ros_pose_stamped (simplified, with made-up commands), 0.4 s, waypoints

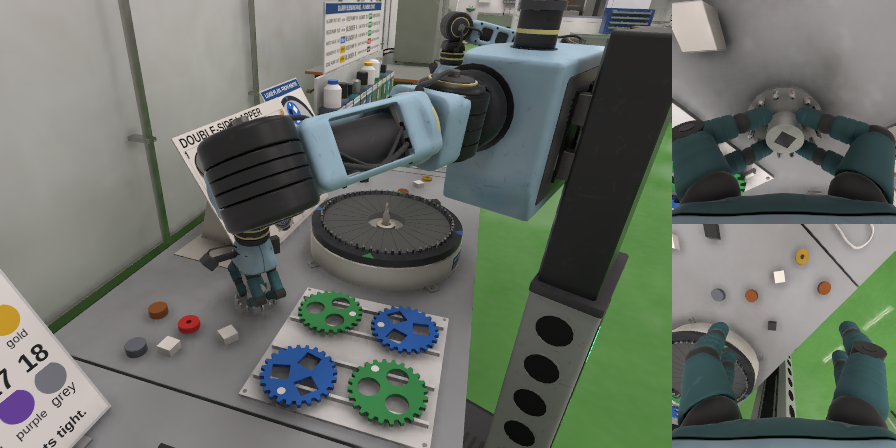R 343 -331 224, 0 0 -100, -50 -86 0, 112, tips 19 -66 131, 19 66 131, -19 66 131, -19 -66 131. L 340 345 0, 0 0 -100, 96 -27 0, 19, tips 19 18 109, 19 -18 109, -19 -18 109, -19 18 109. Base. Camera -170 751 503, 55 -69 -47, -77 -64 3
right_pose: {position: {x: 0.3428, y: -0.3309, z: 0.2241}, orientation: {x: 0.965, y: -0.260, z: 0.001, w: 0.000}}
right_gripper: {position: 0.1117}
right_thumb: {thumb_x: 0.0186, thumb_y: -0.0659, thumb_z: 0.1311}
right_index: {index_x: 0.0186, index_y: 0.0658, index_z: 0.1312}
right_middle: {middle_x: -0.0186, middle_y: 0.0657, middle_z: 0.1312}
right_ring: {ring_x: -0.0186, ring_y: -0.0657, ring_z: 0.1312}
left_pose: {position: {x: 0.3400, y: 0.3450, z: 0.0004}, orientation: {x: -0.798, y: -0.603, z: -0.002, w: 0.001}}
left_gripper: {position: 0.0193}
left_thumb: {thumb_x: 0.0186, thumb_y: 0.0177, thumb_z: 0.1091}
left_index: {index_x: 0.0186, index_y: -0.0178, index_z: 0.1087}
left_middle: {middle_x: -0.0186, middle_y: -0.0175, middle_z: 0.1086}
left_ring: {ring_x: -0.0186, ring_y: 0.0181, ring_z: 0.1090}
base: {forward: 0.0000, left: 0.0000, turn_left: 0.000}

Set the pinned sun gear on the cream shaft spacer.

right_pose: {position: {x: 0.3426, y: -0.3308, z: 0.2244}, orientation: {x: 0.966, y: -0.260, z: 0.001, w: 0.000}}
right_thumb: {thumb_x: 0.0186, thumb_y: -0.0658, thumb_z: 0.1312}
right_index: {index_x: 0.0186, index_y: 0.0657, index_z: 0.1312}
left_pose: {position: {x: 0.3398, y: 0.3452, z: -0.0001}, orientation: {x: -0.797, y: -0.603, z: -0.002, w: 0.000}}
left_gripper: {position: 0.0082}
left_thumb: {thumb_x: 0.0186, thumb_y: 0.0133, thumb_z: 0.1085}
left_index: {index_x: 0.0186, index_y: -0.0119, index_z: 0.1089}
left_middle: {middle_x: -0.0186, middle_y: -0.0144, middle_z: 0.1089}
left_ring: {ring_x: -0.0186, ring_y: 0.0162, ring_z: 0.1091}
base: {forward: 0.0000, left: -0.0001, turn_left: 0.000}
